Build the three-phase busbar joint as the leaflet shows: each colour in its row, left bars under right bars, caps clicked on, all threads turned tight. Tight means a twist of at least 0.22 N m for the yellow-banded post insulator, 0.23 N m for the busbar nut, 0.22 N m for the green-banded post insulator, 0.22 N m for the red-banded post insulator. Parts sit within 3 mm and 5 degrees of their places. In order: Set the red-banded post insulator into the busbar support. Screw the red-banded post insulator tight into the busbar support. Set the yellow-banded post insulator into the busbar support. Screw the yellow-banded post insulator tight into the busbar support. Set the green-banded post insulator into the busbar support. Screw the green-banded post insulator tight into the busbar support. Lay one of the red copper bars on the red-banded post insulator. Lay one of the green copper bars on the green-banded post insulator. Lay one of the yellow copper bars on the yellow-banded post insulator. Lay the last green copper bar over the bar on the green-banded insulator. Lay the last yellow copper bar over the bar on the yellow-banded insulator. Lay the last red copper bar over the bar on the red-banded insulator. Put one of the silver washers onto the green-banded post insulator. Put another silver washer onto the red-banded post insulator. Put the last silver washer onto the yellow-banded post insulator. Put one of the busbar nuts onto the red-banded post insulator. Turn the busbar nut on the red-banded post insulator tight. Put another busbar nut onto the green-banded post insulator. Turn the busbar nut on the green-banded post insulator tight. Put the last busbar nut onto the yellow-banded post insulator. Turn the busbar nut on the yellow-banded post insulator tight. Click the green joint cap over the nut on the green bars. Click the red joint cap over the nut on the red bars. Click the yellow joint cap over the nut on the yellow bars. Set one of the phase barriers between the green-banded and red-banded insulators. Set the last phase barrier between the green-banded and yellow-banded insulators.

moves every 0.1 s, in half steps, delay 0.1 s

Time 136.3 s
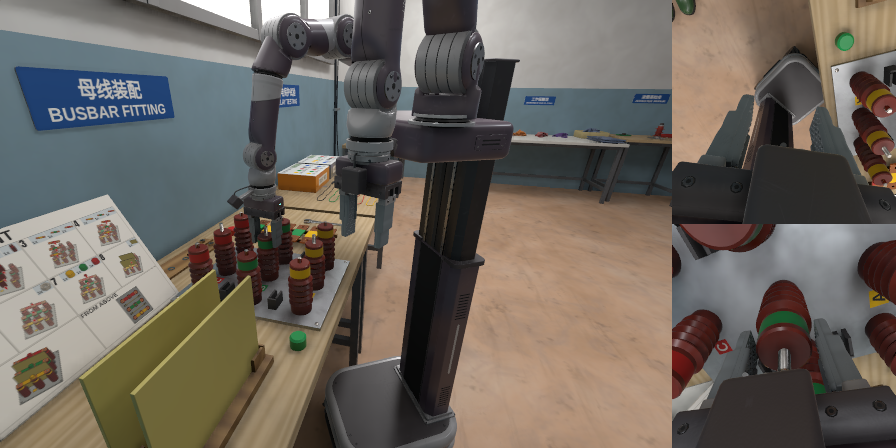C523 R452593440500600501595500469056e470470455 L512555366500600499423500564056e520429378

R500498503500382500500
R500498503500380500500
R500498503500380500500
R502498504500380500500
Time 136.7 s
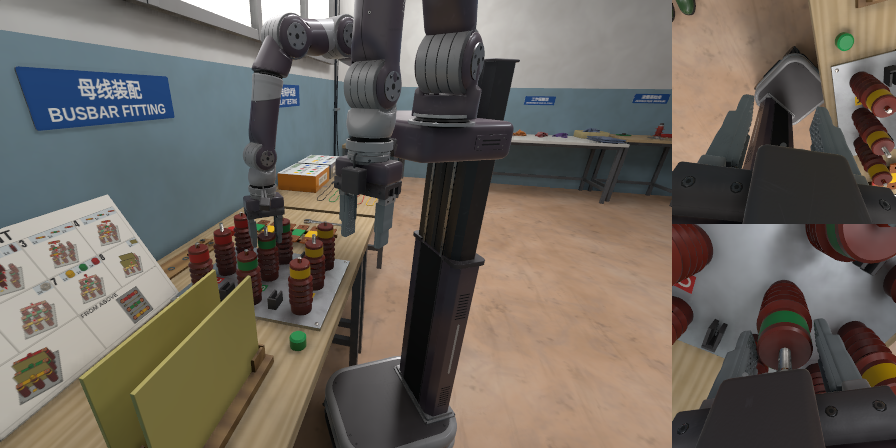C523 R452593440500600501584500554056e470470455 L512555366500600500423500564056e520429378

R502498504498382499500
R502498501498382499500
R502498501500382500500
R500498503500382500500
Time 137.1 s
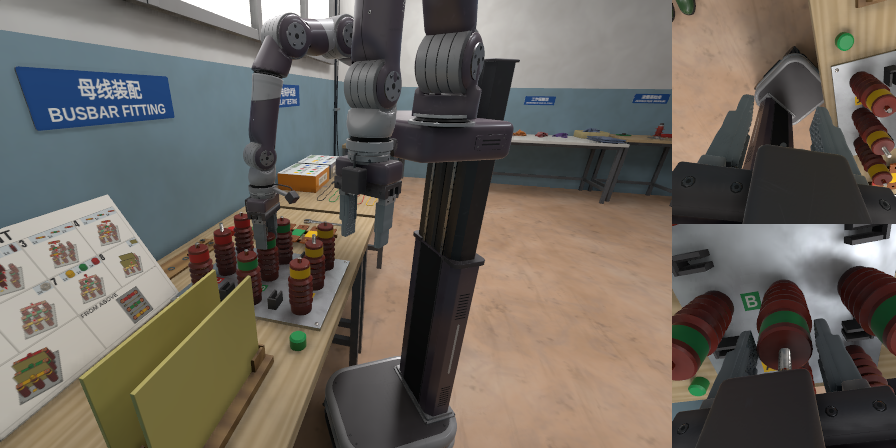C523 R453593440500600500511500599056e470470455 L512555366500600499423500564056e520429378

R500498503500382500500
R500498503500382500500
R502498501500382500500
R502498501500380500500
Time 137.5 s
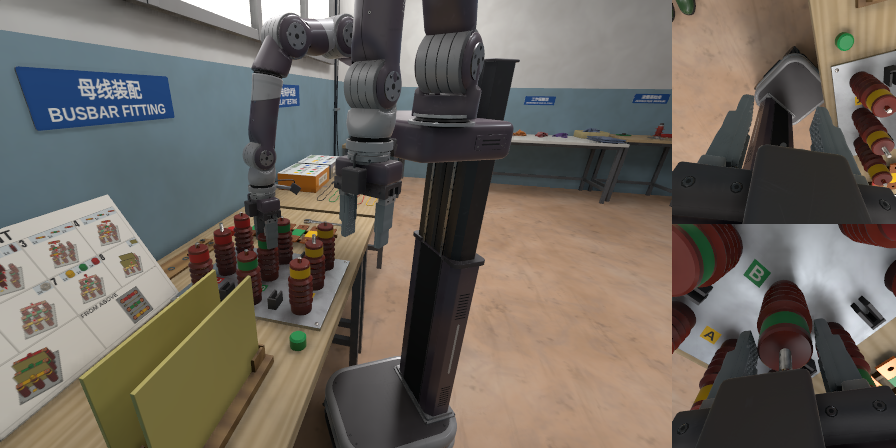C523 R452593440501600500431500572056e470470455 L512555366500600499423500564056e520429378

R502498504500380500500
R502498504500382500500
R500500503500382500500
R502500501499382502500
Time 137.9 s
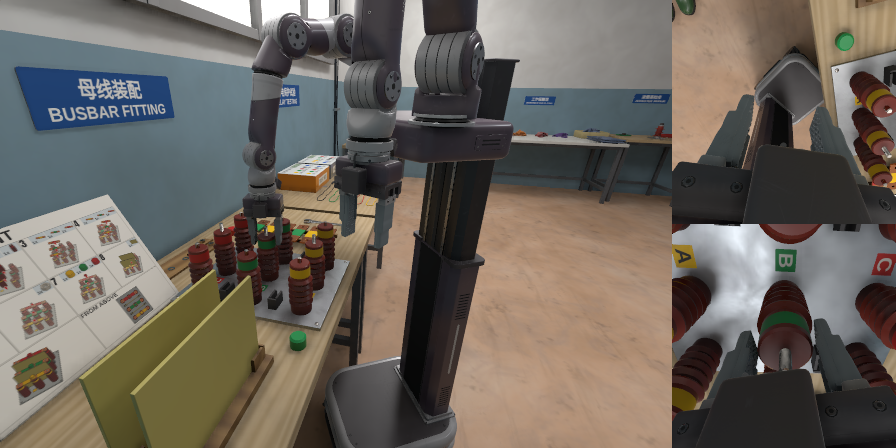C523 R452593440501600501400501491056e470470455 L512555366500600499423500564056e520429378

R503498502499382502500
R502498504500382500500
R500498503500380500500
R500498503500382500500
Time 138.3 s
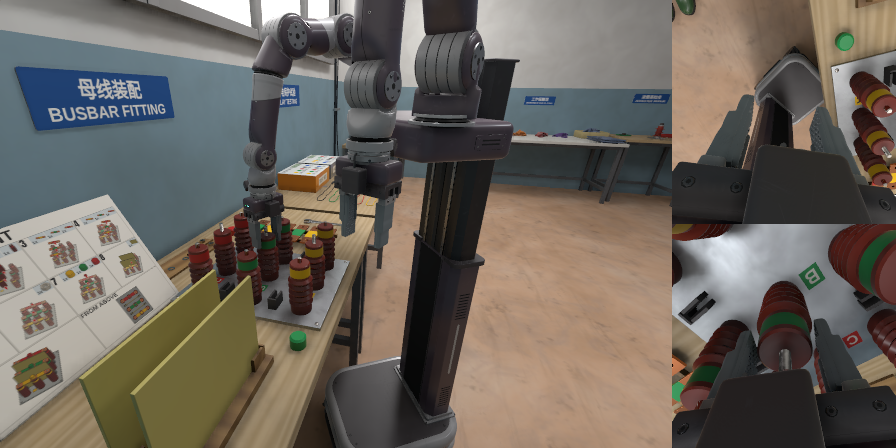C523 R452593440500600501444501417056e470470455 L512555366500600499423500564056e520429378

R500498503500382500500
R503498502500382500500
R503498502500390500486
R500498503500430500500
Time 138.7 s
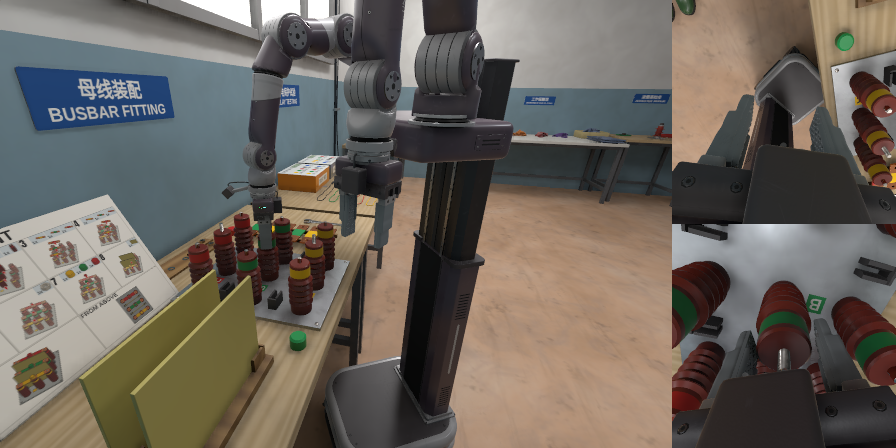C523 R453593440500600501528501404055e470470455 L512555366500600499423500564056e520429378

hold
hold
R500500500498508499493
R500500500497550500504
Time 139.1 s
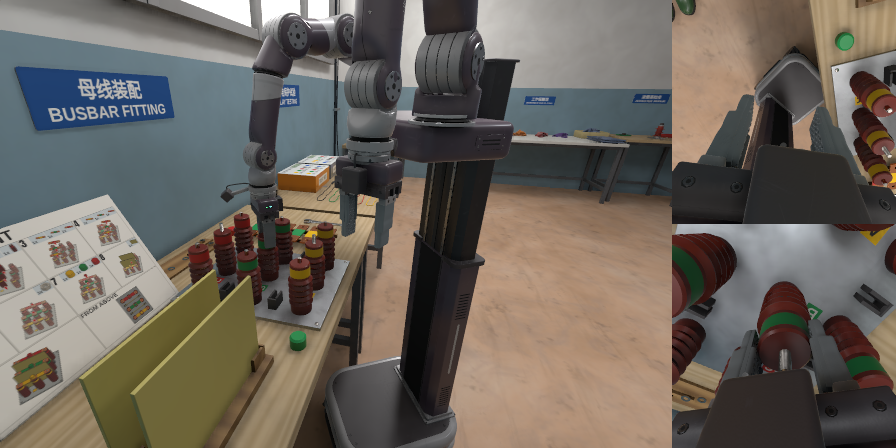C523 R453593440500600501547501412046e470470455 L512555366500600499423500564056e520429378

R500500500499594502500
R500500500500616500500
R499500502500620500500
R499500502500620500500
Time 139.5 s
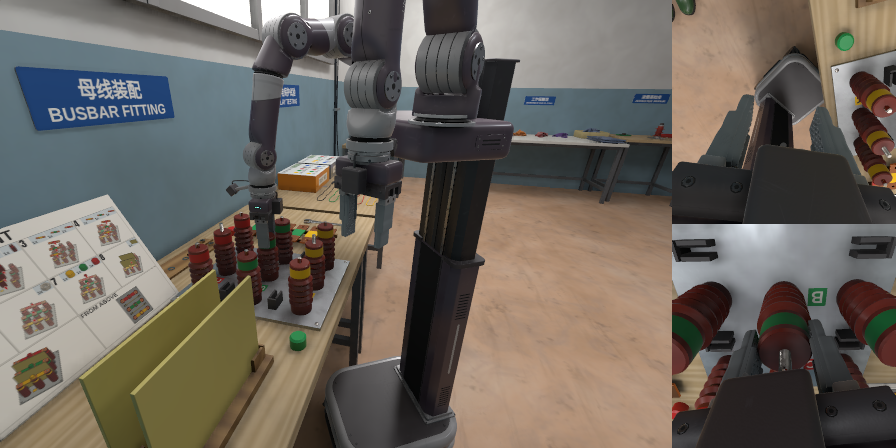C523 R453593440501600501481501402046e470470455 L512555366500600499423500564056e520429378

R500500503500622500500
R500500503500622500500
R500500503500622500500
R500500503500620500500
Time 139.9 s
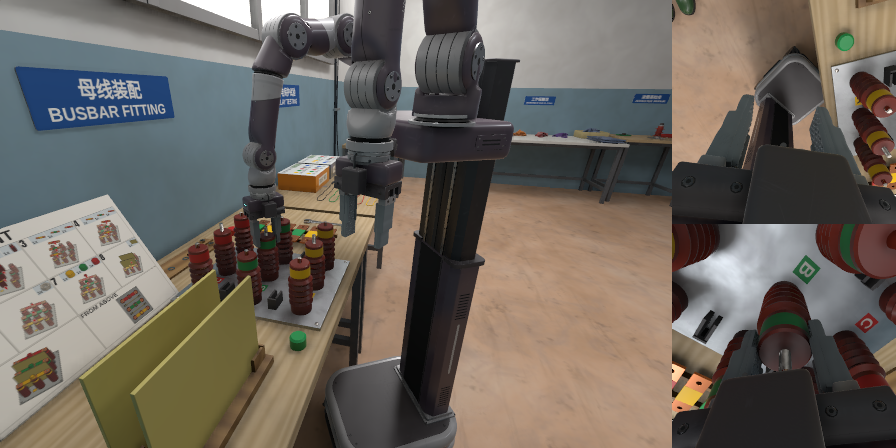C523 R453593440501600501412501453046e470470455 L512555366500600500423500564056e520429378

R502500504500620500500
R502500504500620500500
R502500504500620500500
R502500504500618500500
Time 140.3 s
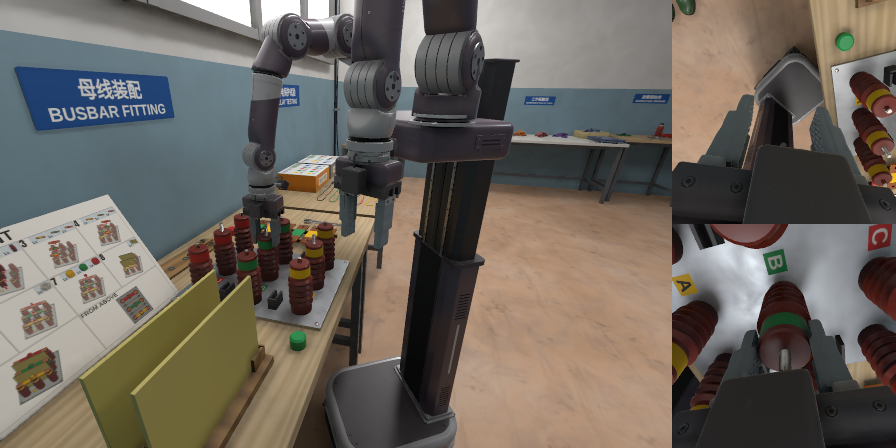C523 R452593440501600501408500539046e470470455 L512555366500600500423500564056e520429378

R503500502500618500500
R503500502500620500500
R503500502500620500500
R503500502500618500500
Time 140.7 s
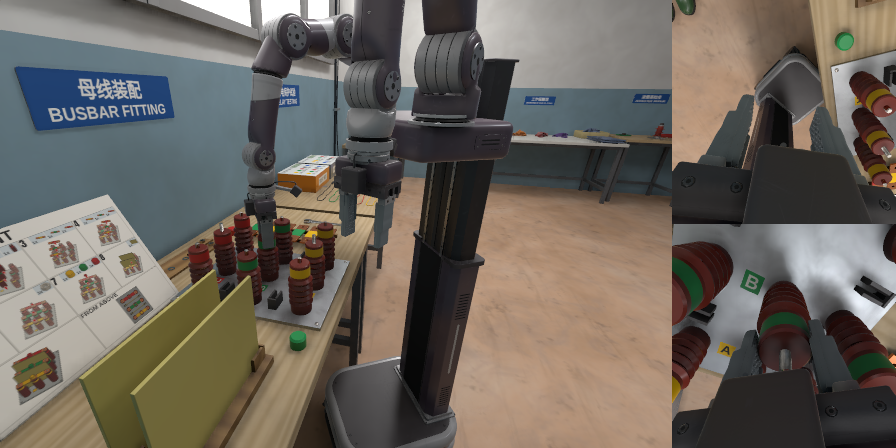C523 R452593440501600501472499596046e470470455 L512555367500600499423500564056e520429378

R503500502500618500500
R504500501500618500500
R504500501500618500500
R504500501500618500500
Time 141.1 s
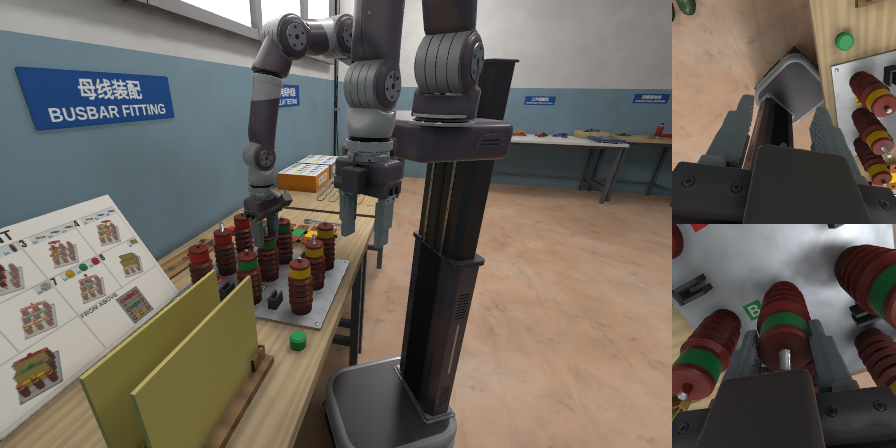C523 R452593440500600501557499582046e470470455 L512555367500600499423500564056e520429378

R504500501500618500500
R503500500500618500500
R503500500500618500500
R503500500500616500500
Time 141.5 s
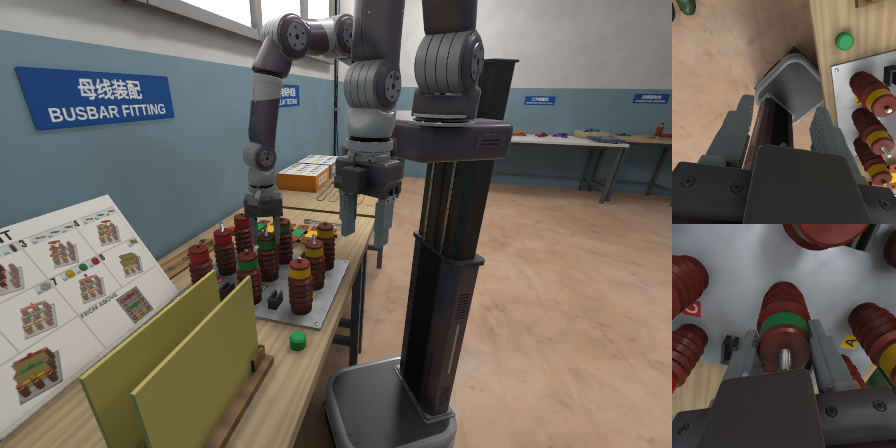C523 R452593440500600501598499519046e470470455 L512555367500600499423500564056e520429378

R503500500500610500500
R501500498499568502500
R501500498499524502500
hold
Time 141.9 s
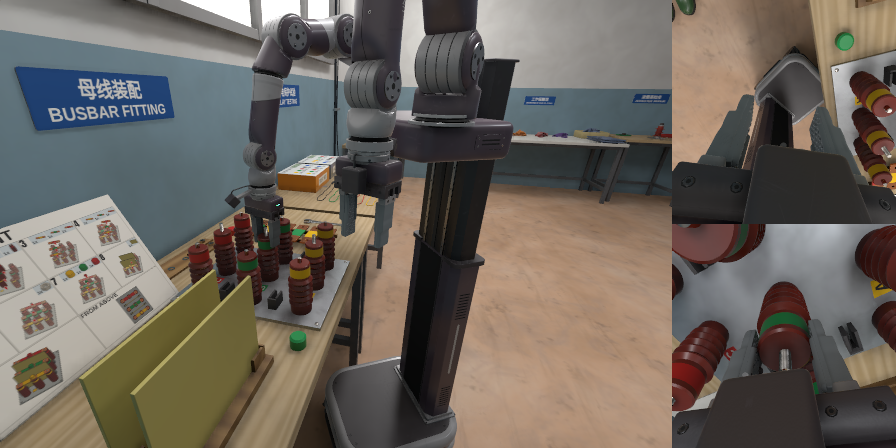C523 R453593440500600501585500447046e470470455 L512555367500600499423500564056e520429378

hold
R500500500500498500510
hold
hold
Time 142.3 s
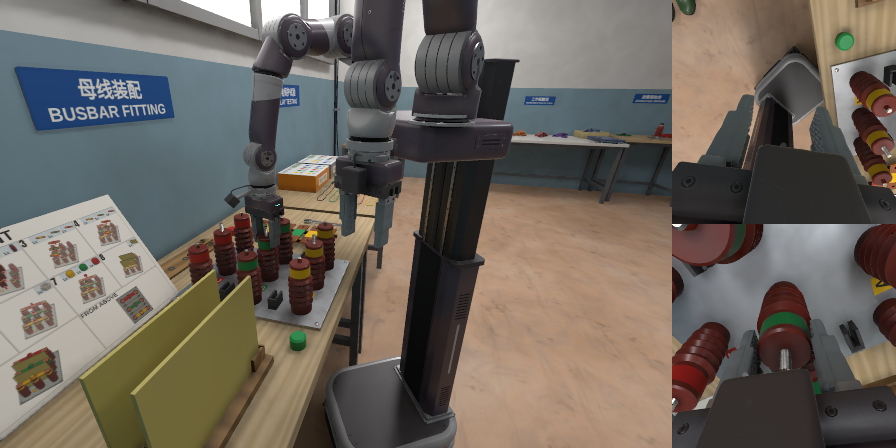C523 R452593440500600501584500446056e470470455 L512555367500600499423500564056e520429378

R502498501
R503498502500490500500
R502498504500450500500
R500498503498406499500
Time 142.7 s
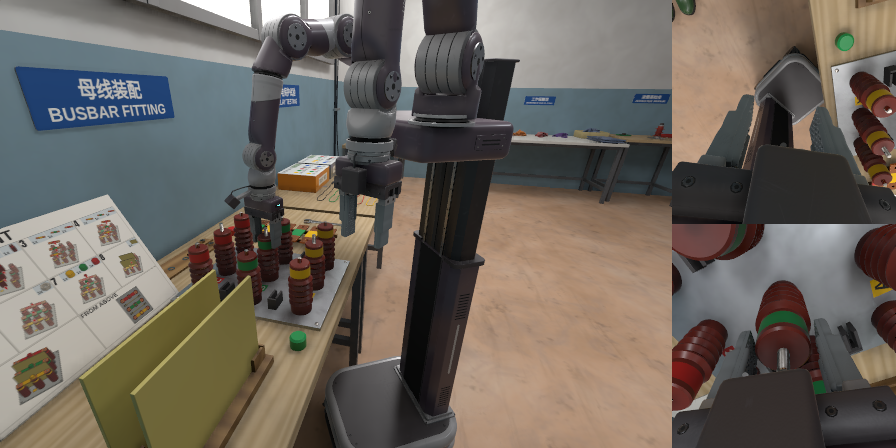C523 R453593440501600501588500453056e470471455 L512555366500600500423500564056e520429378

R500498503498384499500
R500498503499382502500
R502498501499380502500
R503498502500382500500
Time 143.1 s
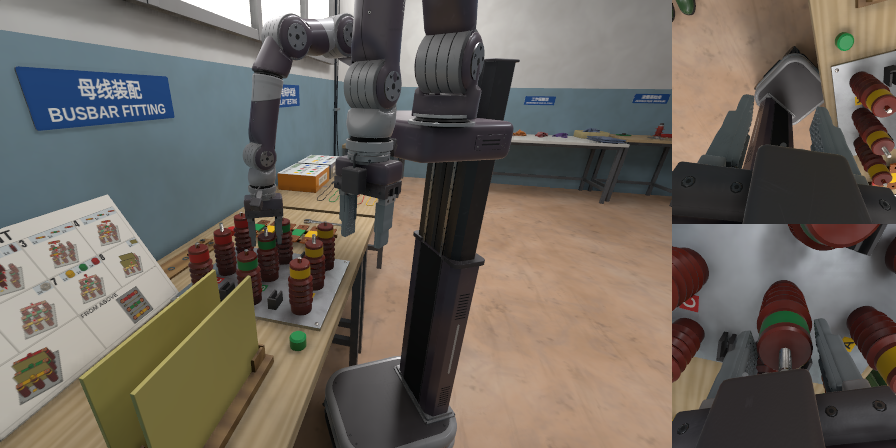C523 R452593440500600501594500535056e470470455 L512555366500600499423500564056e520429378

R502500504500382500500
R500500503500382500500
R500498503500382500500
R502498501500382500500
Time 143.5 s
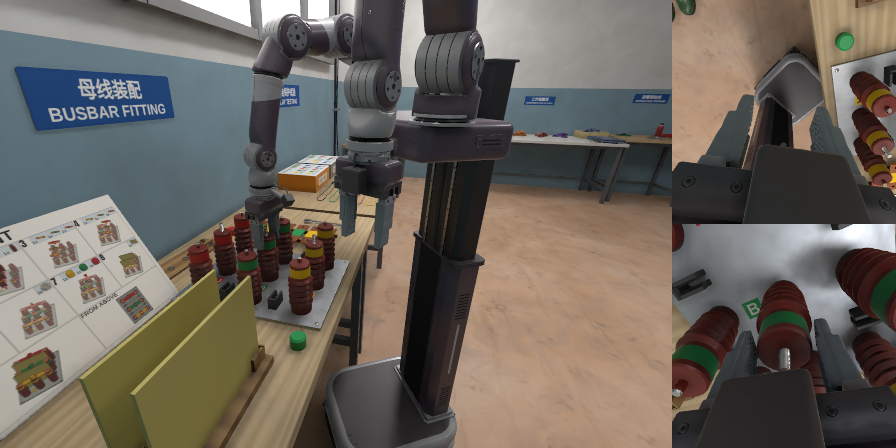C523 R452593440500600501533499594056e470471455 L512555366500600499423500564056e520429378

R502498501500382500500
R500498503500382500500
R500498503500382500500
R502500504500380500500
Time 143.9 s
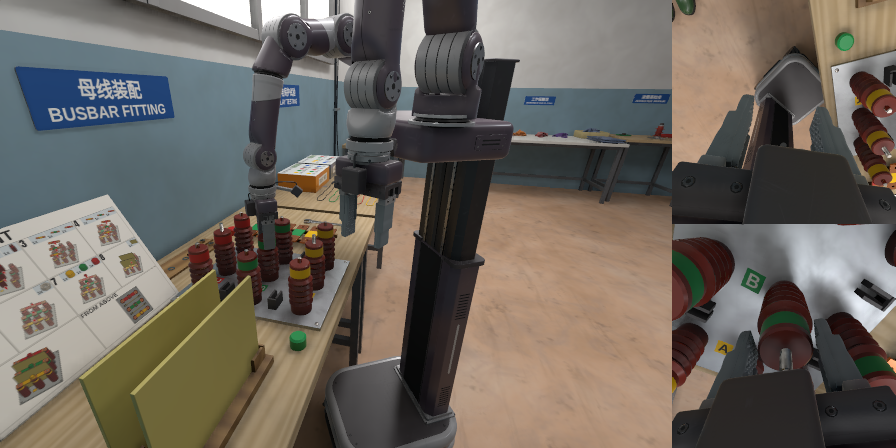C523 R452593440500600500448500585056e470470455 L512555366500600500423500564056e520429378

R503500502500380500500
R502498501500382500500
R500498503500382500500
R500498503500382500500
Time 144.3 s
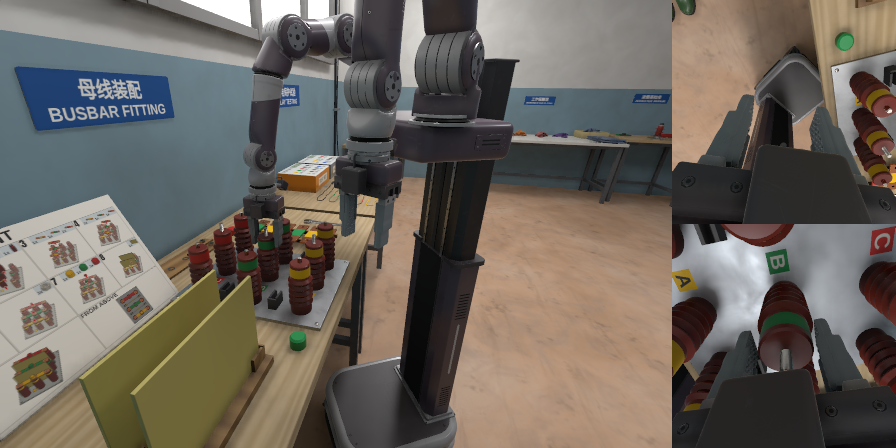C523 R453593440500600500401500513056e470471455 L512555366500600499423500564056e520429378

R500498503500382500500
R500498503500382500500
R500498503500382500500e495498494 Le502500501
R502498501499382502500
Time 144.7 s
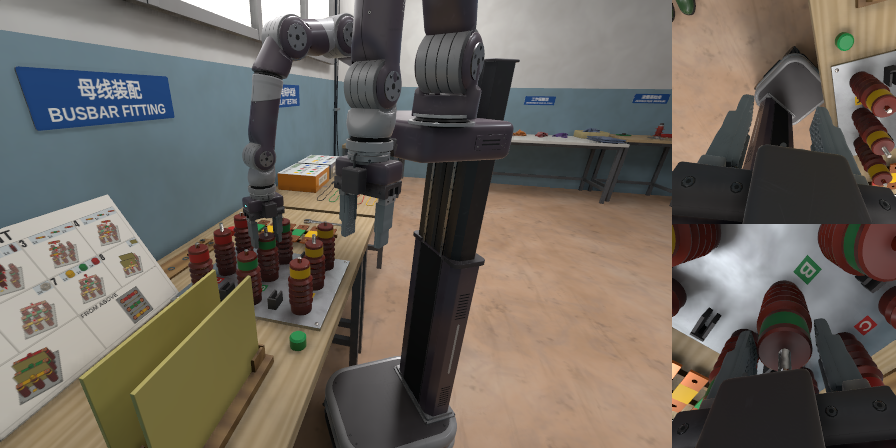C523 R452593440501600501420501440056e470471455 L512555366500600499423500564056e520429378

R503498502499382502500
R503498502500380500500
R500498503500382500500
R500500503500390500486
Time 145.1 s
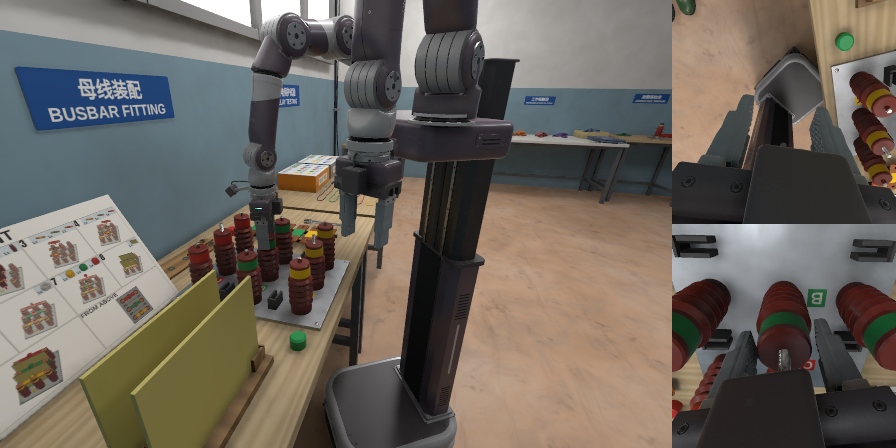C523 R453593440500600501507501400056e470470454 L512555366500600499423500564056e520429378

R500500503500430500500
hold
R502498501498496499493
R502498501498508499500
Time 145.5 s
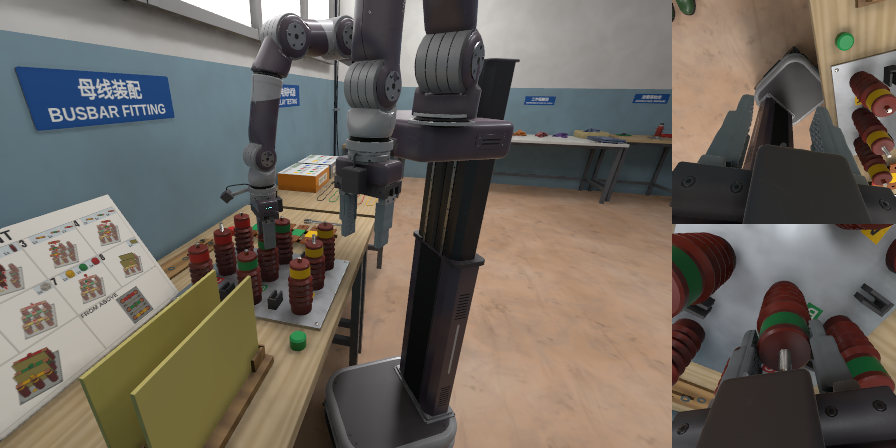C523 R452593440500600501547501412047e470470454 L512555367500600499423500564056e520429378

R502498501498550499493
R502498501500594500500
R502498501500616500500
R502498501499620502500
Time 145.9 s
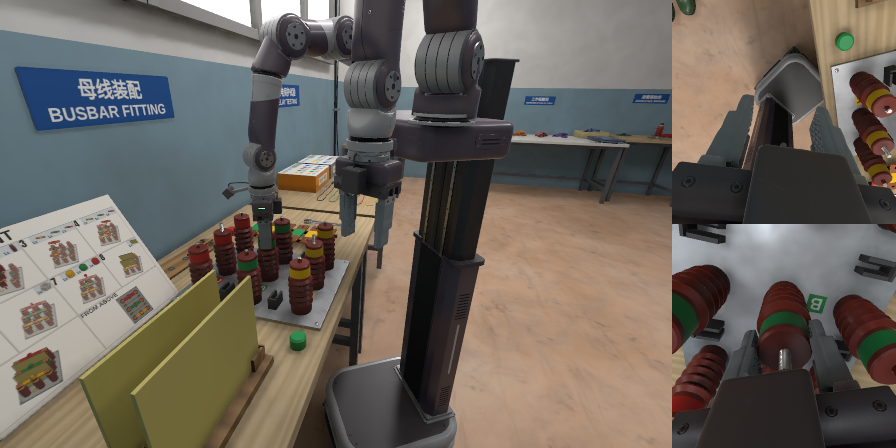C523 R452593440501600501503501400047e469470454 L512555366500600499423500564056e520429378

R502498501500620500500
R502498501500620500500
R502498501500620500500
R502498501500618500500
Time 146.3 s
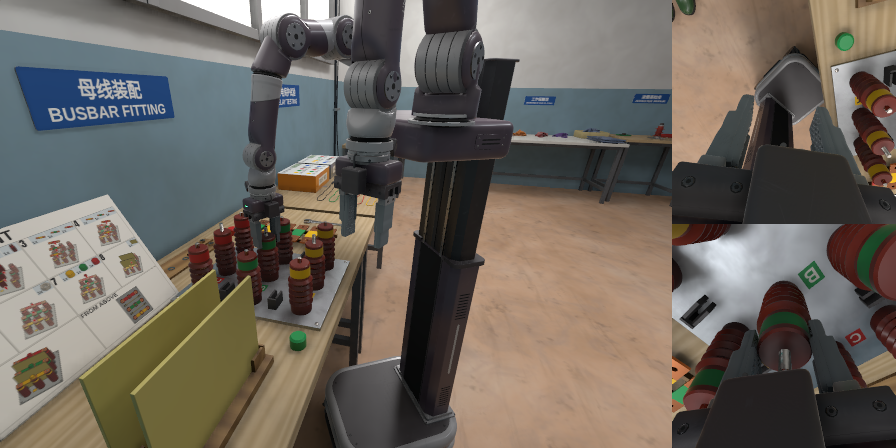C523 R452593440501600501424501435047e469470454 L512555366500600499423500564056e520429378

R502498501500618500500
R502498501500618500500
R502498501500618500500
R503498502500616500500
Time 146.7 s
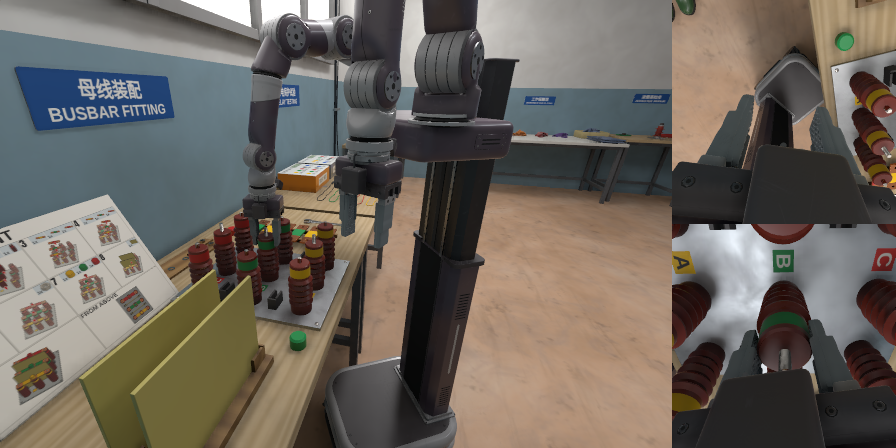C523 R452593440500600501402500518047e469470454 L512555366500600499423500564056e520429378

R503498502500618500500
R503498502500618500500
R503498502500616500500
R503498502500616500500
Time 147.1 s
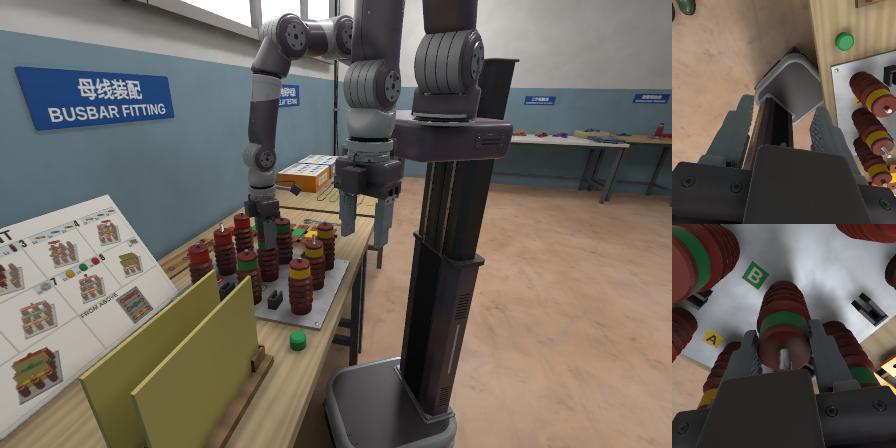C523 R452593440500600501452500588047e470470454 L512555366500600499423500564056e520429378

R503498502500618500500
R503498502500618500500
R503498502500618500500
R502498501500618500500
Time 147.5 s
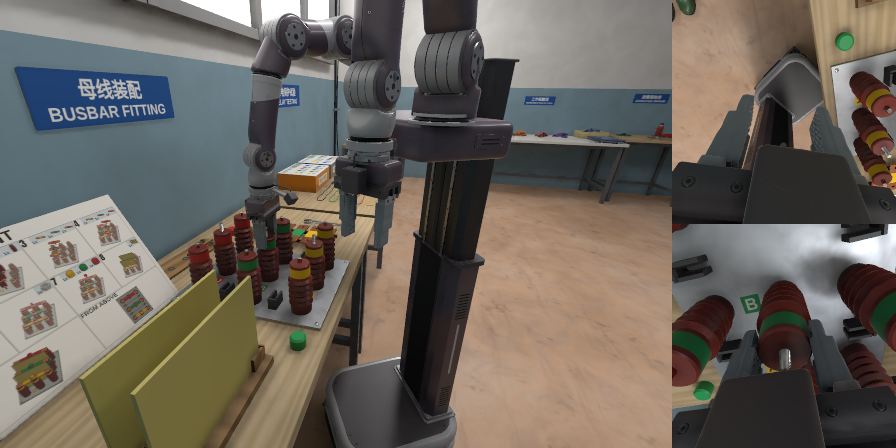C523 R452593440500600501527499596047e470470455 L512555366500600499423500564056e520429378

R502498501500618500500
R502498501500618500500
R502498501500616500500
R502498501500616500500
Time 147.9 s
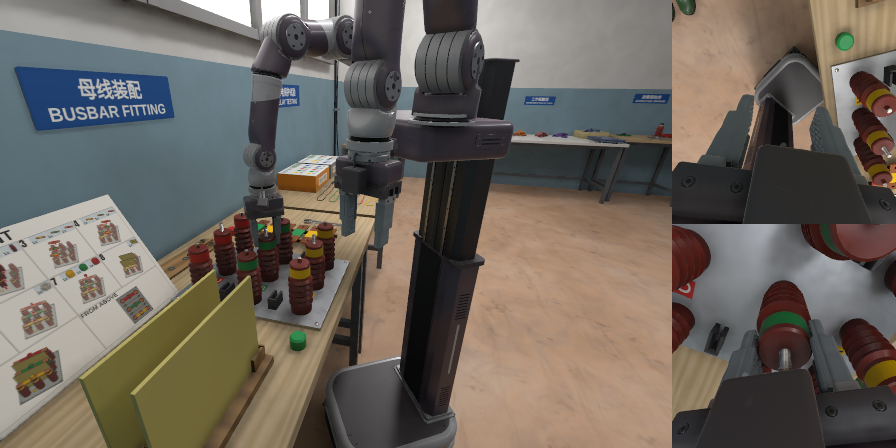C523 R452593440500600500596499530047e469470455 L512555367500600499423500564056e520429378

R502498501500618500500
R502498501500610500500
R502498501500568500500
hold
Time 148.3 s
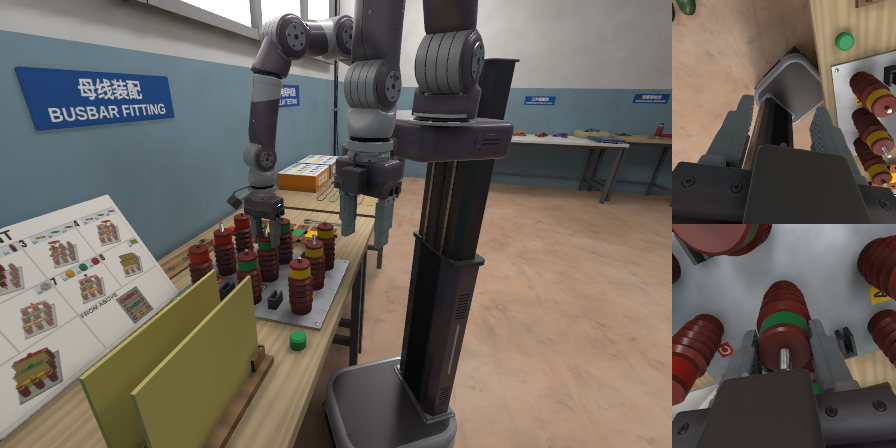C523 R452593440500600500587500450047e469470455 L512555366500600499423500564056e520429378

R502498501500502500500
hold
hold
R502500501500498500510
R502500501500498500509
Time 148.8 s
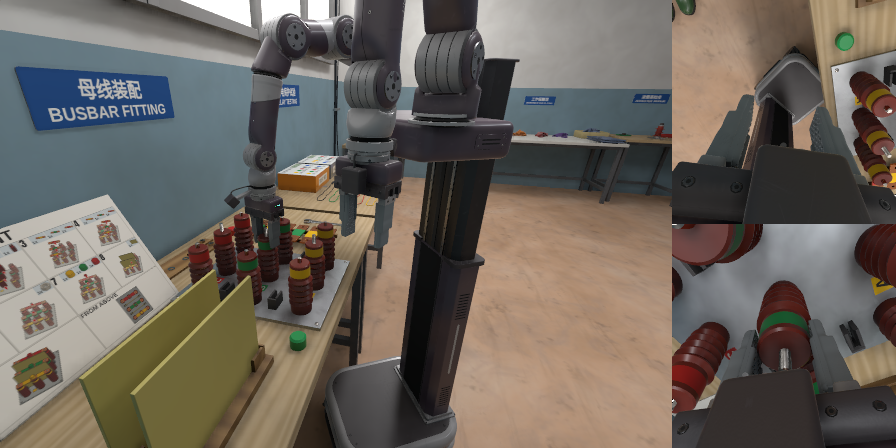C523 R452593440500600501584500446047e469470455 L512555366500600499423500564056e520429378

hold
hold
R500498503500490500500
R502498504500450500500
